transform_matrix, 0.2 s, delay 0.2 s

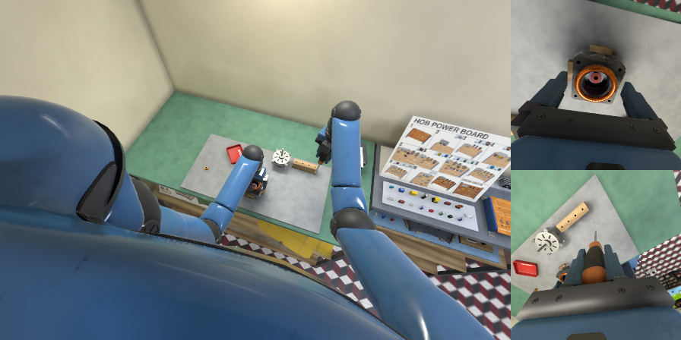R 600 -20 241, -1 0 -100, -34 -94 0, 30. L 464 213 65, 0 0 -100, -11 99 0, 94. Base. Head 25 60. Camera 91 28 912, 45 21 -87, 43 -90 0
right matrix: 0.942 -0.336 -0.006 0.600 -0.336 -0.942 -0.002 -0.020 -0.005 0.004 -1.000 0.241; gripper: 0.030
left matrix: -0.994 -0.107 0.004 0.464 -0.107 0.994 -0.002 0.213 -0.004 -0.003 -1.000 0.065; gripper: 0.094
base: 0.000 0.000 0.000
head: 0.441 1.053

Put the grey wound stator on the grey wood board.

right gripper: 0.024
left matrix: -0.994 -0.107 0.006 0.464 -0.107 0.994 -0.002 0.213 -0.006 -0.003 -1.000 0.053
head: 0.438 1.053
